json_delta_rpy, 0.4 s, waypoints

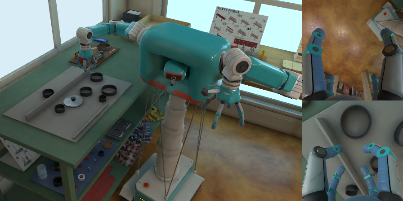R 154 -552 110, -1 -1 -100, 85 52 -2, 54, tips 0 -34 123, 34 0 123, 0 33 123, -33 0 123. L 422 370 367, 1 0 -100, 1 -100 0, 126, tips 0 73 123, 73 0 123, 0 -73 123, -73 0 123. Base. Camera 1253 563 987, -70 -41 -58, -55 83 7

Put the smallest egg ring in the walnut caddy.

{"right": {"position": {"x": 106.9, "y": 124.9, "z": -0.2}, "rotation": {"roll": 0.3, "pitch": -0.2, "yaw": 11.1}, "thumb": {"thumb_x": 0.0, "thumb_y": -0.1, "thumb_z": 0.0}, "index": {"index_x": 0.1, "index_y": 0.0, "index_z": -0.1}, "middle": {"middle_x": 0.0, "middle_y": 0.1, "middle_z": 0.6}, "ring": {"ring_x": -0.2, "ring_y": 0.0, "ring_z": 0.7}}, "left": {"position": {"x": 0.2, "y": 0.1, "z": -0.3}, "rotation": {"roll": 0.0, "pitch": 0.1, "yaw": 0.0}}, "base": {"forward": -0.1, "left": -0.1, "turn_left": 0.0}}
